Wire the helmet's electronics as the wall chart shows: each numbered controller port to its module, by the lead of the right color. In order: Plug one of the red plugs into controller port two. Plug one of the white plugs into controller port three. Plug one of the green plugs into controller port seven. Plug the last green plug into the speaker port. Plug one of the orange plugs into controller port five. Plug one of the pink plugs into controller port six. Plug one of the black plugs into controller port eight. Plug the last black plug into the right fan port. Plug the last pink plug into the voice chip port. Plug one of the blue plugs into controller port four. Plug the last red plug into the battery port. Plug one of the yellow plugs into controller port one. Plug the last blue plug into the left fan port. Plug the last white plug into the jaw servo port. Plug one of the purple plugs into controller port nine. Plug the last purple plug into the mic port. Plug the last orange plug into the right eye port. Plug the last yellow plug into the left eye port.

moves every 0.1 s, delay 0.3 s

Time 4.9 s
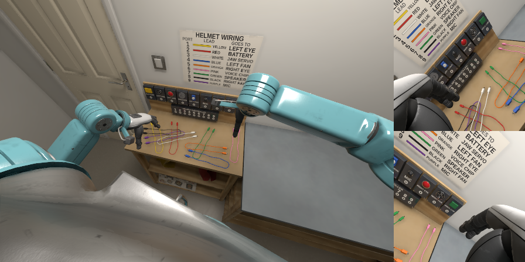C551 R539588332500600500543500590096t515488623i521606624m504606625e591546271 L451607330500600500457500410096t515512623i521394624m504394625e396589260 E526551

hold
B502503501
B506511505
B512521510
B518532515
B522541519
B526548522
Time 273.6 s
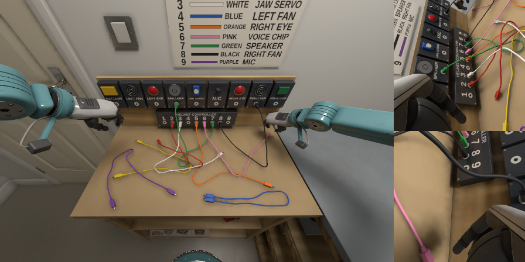C546 R585605358533587537424500566011t515528624i515565626m506544575e623536268 L433570325475591534419500441011t515472624i515436626m507457574e370522248 E500546

R495513490501504500500
R498514497
R500515501
R500515500
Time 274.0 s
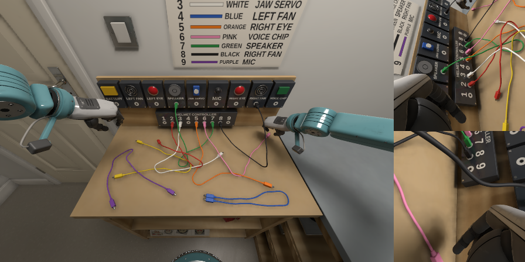C546 R583608353535586536429500570011t515528624i515565626m506544575e624540267 L433570325476591534419500441011t515472624i515435626m507457574e370522248 E500546

R500511500
R500506502
R501503507
R503501511e494496509
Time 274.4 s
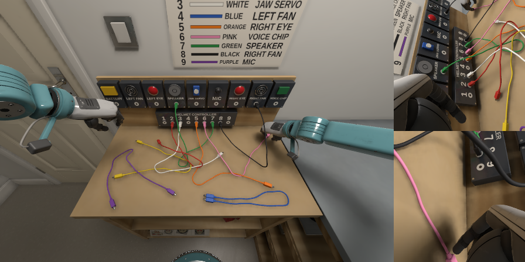C546 R583615353535587536429500571011t515528624i515565626m506544575e623543268 L433570325476591534419500441011t515472624i515435626m507457574e370522248 E500546

R505501511
R505501508
R503501504
Ri500501500
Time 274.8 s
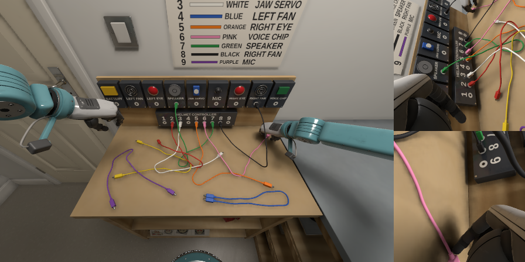C546 R584616357535587536429500571011t515528624i515565626m506544575e621542270 L433570325475591534419500441011t515472624i515435626m507457574e370522248 E500546

hold
hold
Rt500504500i500496500
Ri500495500
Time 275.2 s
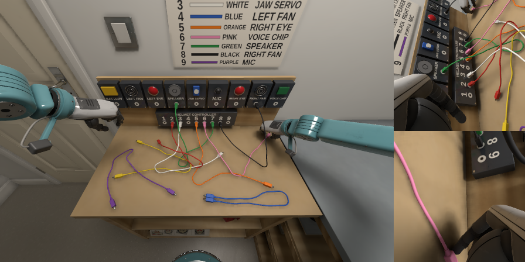C546 R584616358535587536429500571010t515529624i515564626m506544575e621542271 L433571325476591534419500441011t515472624i515435626m507457574e370522248 E500546

Rt500504500i500495500
Rt500504500i501494500
Rt500504500i501493500
Rt500504500i501493499
Rt500504500i501492499
Rt501507497i502489496m500500499
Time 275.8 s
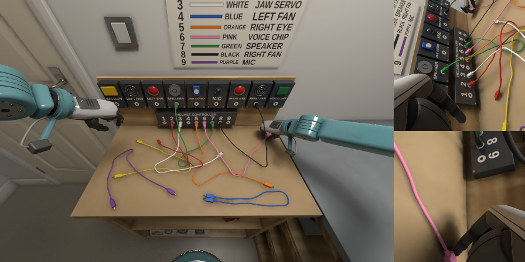C546 R584616358535587536429499570004t515533624i515560626m506544575e621542271 L433571325476591534419500441011t515472624i515435626m507457574e370522248 E500546

Rt502518493i504479491m500500497
Rt503527488i506471485
Rm500500497
R501502499t503527488m500500497
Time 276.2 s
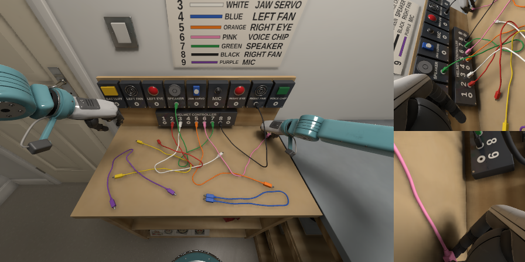C546 R584616358535586536429499570001t515534624i516557626m506544574e621542271 L433571325476591534419500441011t515472624i515435626m507457574e370522248 E500546

Rm500500497
Rm500500497
hold
Rm499495500
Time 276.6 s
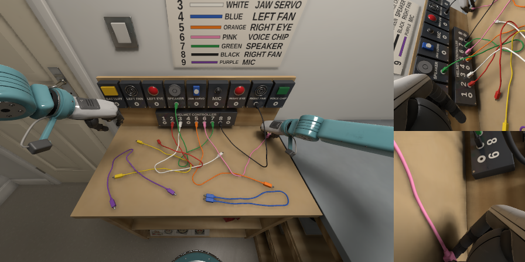C546 R584616358535587536429499570000t515536624i516556626m506544570e621542271 L433571325476591534419500441011t515472624i515435626m507457574e370522248 E500546

Rm499495500
Rm499496501
Rm500497502
Rm500497502
Rm500497502
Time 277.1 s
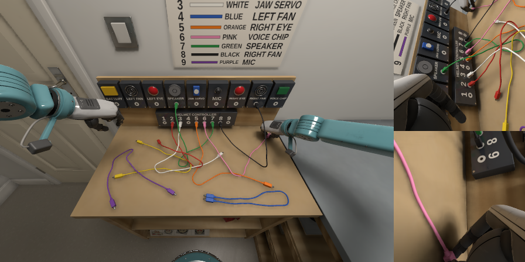C546 R584616358535587536429499570000t515536624i516556626m505539570e621542271 L433571325476591534419500441011t515472624i515435626m507457574e370522248 E500546

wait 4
R501492500
R501480500
R500463499500497500500
R499453495500493499500
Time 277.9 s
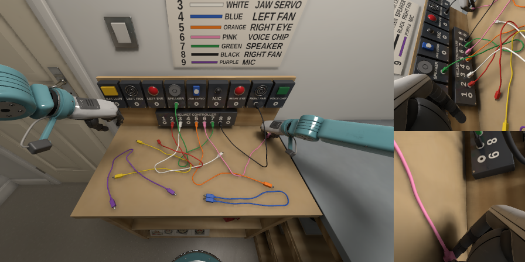C546 R584615358535587536429500570000t515536624i516556626m506536572e621541270 L433571325476591534419500441011t515472624i515435626m507457574e370522248 E500546

R499455490500485499500
R499464486500478500500e510477482
R499471484500474500500e510486481
R499473484501473500500e510500481
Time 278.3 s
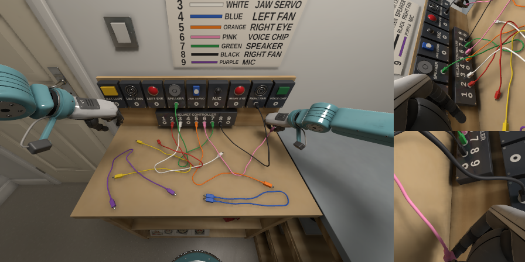C546 R584599357533586539424500565000t515536624i516556626m506536572e625533265 L433570325476591534419500442011t515472624i515435626m507457574e370522248 E500546

R499475484501472500500e508509485
R499475493501473500500e502507497
R499476504500475500500
R499483512500483500500
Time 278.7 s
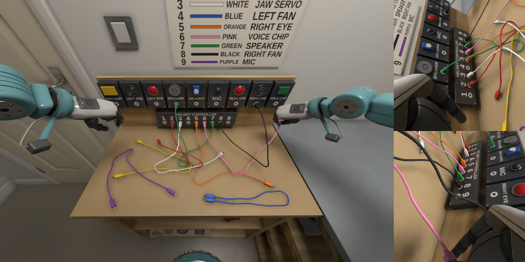C546 R583585349515585550404500528000t515536624i516556626m506536572e629531257 L433570325476591534419500442011t515472624i515435626m507457574e370522248 E500546

R499492515
R500498511500498500500
hold
hold
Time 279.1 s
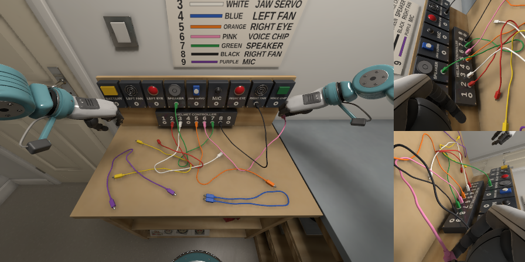C546 R582578353502585552400500503000t515536624i516556626m506536572e627531262 L433570324476591534419500441011t515472624i515435626m507457574e370522248 E500546

hold
hold
R501500509498501500500
R501500517497501500500
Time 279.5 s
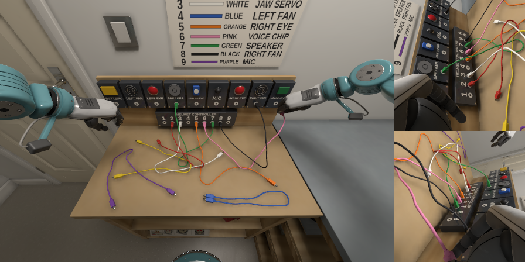C546 R582578354501585552400500502000t515536624i516556626m506536572e626531264 L433570324475591534419500441011t515472624i515435626m507457574e370522248 E500546

R500501518497500500500
R500501515
R501500512
R500499510
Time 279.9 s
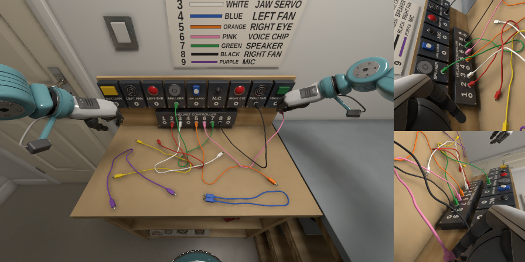C546 R582578358502587550400500503000t515536624i516556626m506536572e622531269 L433570324475591534419500441011t515472624i515435626m507457574e370522248 E500546

R501500508
R501500507
hold
hold
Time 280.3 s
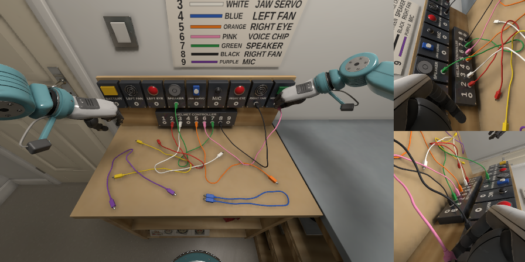C546 R583578363501587549400500503000t515536624i516556626m506536572e619532273 L433570324475591534419500441011t515472624i515435626m507457574e370522248 E500546

hold
hold
R502501505501498500500
R503501507501495500500
